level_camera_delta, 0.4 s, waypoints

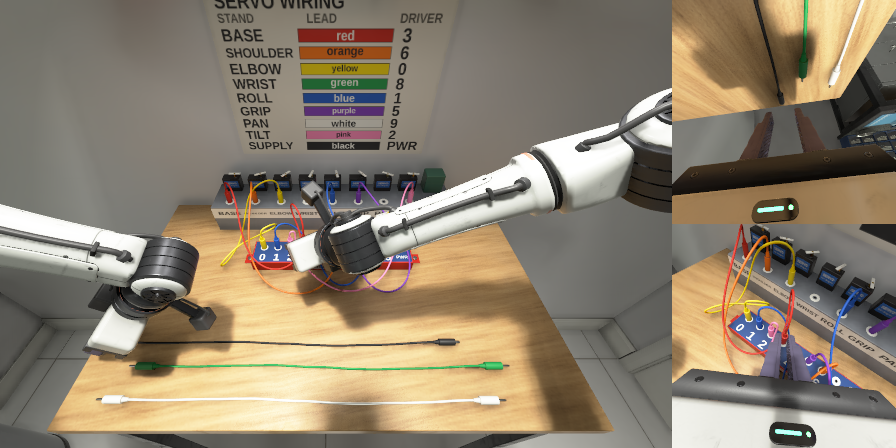R -63 450 386, -35 70 62, 87 0 50, 11. L -384 459 195, -71 71 0, 0 0 -100, 40. Base. Head 0 46. Camera 1308, 0 72 70, 100 0 0

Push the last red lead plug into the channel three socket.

R500510500499500500490 L500500500 B500500500
